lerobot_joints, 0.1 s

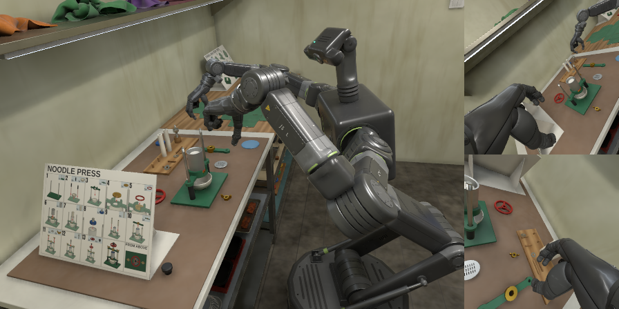R joints 113 59 -86 80 94 -70 0, 604 -350 212, -1 -1 -100, 93 38 -1, 34, tips 15 23 124, 23 72 125, 6 72 125, -10 40 66, -21 39 60. L joints 128 69 -72 108 111 -74 7, 440 235 384, 22 -20 -96, -71 64 -30, 66, tips 15 -6 124, 24 -87 125, 7 -88 125, -10 -41 66, -21 -39 60. Torso joints 186. Base. Camera 352 997 736, 8 -87 -48, -99 -4 -10
{"right_j1.pos": 112.5, "right_j2.pos": 58.8, "right_j3.pos": -86.2, "right_j4.pos": 80.0, "right_j5.pos": 94.4, "right_j6.pos": -69.6, "right_j7.pos": -0.4, "right_grip.pos": 35, "right_thumb_x.pos": 15.2, "right_thumb_y.pos": 22.8, "right_thumb_z.pos": 124.0, "right_index_x.pos": 23.3, "right_index_y.pos": 71.8, "right_index_z.pos": 125.1, "right_middle_x.pos": 6.2, "right_middle_y.pos": 71.7, "right_middle_z.pos": 124.9, "right_ring_x.pos": -9.8, "right_ring_y.pos": 40.5, "right_ring_z.pos": 66.3, "right_little_x.pos": -21.5, "right_little_y.pos": 39.0, "right_little_z.pos": 59.5, "left_j1.pos": 127.6, "left_j2.pos": 69.0, "left_j3.pos": -71.7, "left_j4.pos": 108.2, "left_j5.pos": 111.2, "left_j6.pos": -73.8, "left_j7.pos": 7.4, "left_grip.pos": 69, "left_thumb_x.pos": 15.1, "left_thumb_y.pos": -5.9, "left_thumb_z.pos": 124.4, "left_index_x.pos": 24.0, "left_index_y.pos": -86.8, "left_index_z.pos": 125.1, "left_middle_x.pos": 6.5, "left_middle_y.pos": -87.7, "left_middle_z.pos": 125.1, "left_ring_x.pos": -9.8, "left_ring_y.pos": -40.7, "left_ring_z.pos": 66.2, "left_little_x.pos": -21.2, "left_little_y.pos": -38.7, "left_little_z.pos": 59.7, "t1.pos": 186.4, "forward.pos": 0.0, "left.pos": 0.0, "turn_left.pos": 0.0}

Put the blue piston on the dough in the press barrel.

{"right_j1.pos": 112.5, "right_j2.pos": 59.0, "right_j3.pos": -86.2, "right_j4.pos": 80.0, "right_j5.pos": 94.4, "right_j6.pos": -69.6, "right_j7.pos": -0.4, "right_grip.pos": 35, "right_thumb_x.pos": 15.2, "right_thumb_y.pos": 23.2, "right_thumb_z.pos": 124.0, "right_index_x.pos": 23.3, "right_index_y.pos": 71.7, "right_index_z.pos": 125.1, "right_middle_x.pos": 6.2, "right_middle_y.pos": 71.8, "right_middle_z.pos": 124.9, "right_ring_x.pos": -10.3, "right_ring_y.pos": 40.4, "right_ring_z.pos": 66.2, "right_little_x.pos": -21.0, "right_little_y.pos": 39.0, "right_little_z.pos": 59.8, "left_j1.pos": 127.7, "left_j2.pos": 68.9, "left_j3.pos": -71.7, "left_j4.pos": 108.3, "left_j5.pos": 111.2, "left_j6.pos": -73.9, "left_j7.pos": 7.5, "left_grip.pos": 69, "left_thumb_x.pos": 14.8, "left_thumb_y.pos": -5.6, "left_thumb_z.pos": 124.4, "left_index_x.pos": 23.9, "left_index_y.pos": -87.0, "left_index_z.pos": 125.1, "left_middle_x.pos": 6.6, "left_middle_y.pos": -87.5, "left_middle_z.pos": 125.0, "left_ring_x.pos": -9.8, "left_ring_y.pos": -40.7, "left_ring_z.pos": 66.2, "left_little_x.pos": -21.0, "left_little_y.pos": -38.6, "left_little_z.pos": 59.8, "t1.pos": 186.4, "forward.pos": -1.0, "left.pos": -3.5, "turn_left.pos": 0.4}
